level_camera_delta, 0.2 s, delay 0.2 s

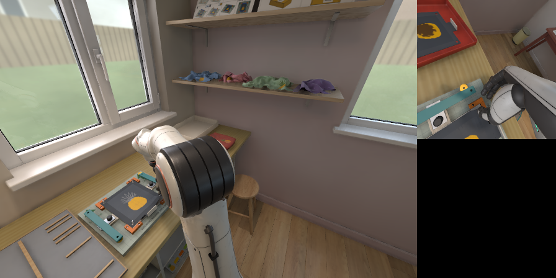R -198 591 540, -36 93 -2, 93 36 3, 32, tips 21 39 177, 34 92 178, 9 93 178, -14 57 94, -31 55 85. Base. Camera 1452, 0 49 87, 100 0 0

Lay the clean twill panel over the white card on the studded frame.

R506505504500500500499t500501500i499501500m500500500r500500500l500500500 B500500500
